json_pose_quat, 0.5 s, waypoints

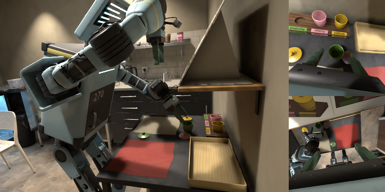R 426 -70 398, 0 0 -100, 0 -100 0, 110. L 508 83 85, 63 -11 -77, -16 -99 1, 82. Base. Camera 565 -802 438, -28 93 -24, 96 26 -9
{"right": {"position": [0.426, -0.070, 0.398], "rotation": [0.001, -1.000, 0.000, 0.001], "gripper": 0.110}, "left": {"position": [0.508, 0.083, 0.085], "rotation": [0.031, 0.938, -0.073, 0.339], "gripper": 0.082}, "base": [0.000, 0.000, 0.000]}

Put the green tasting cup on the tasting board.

{"right": {"position": [0.427, -0.070, 0.398]}, "left": {"position": [0.509, 0.084, 0.079], "rotation": [0.030, 0.937, -0.075, 0.339]}}
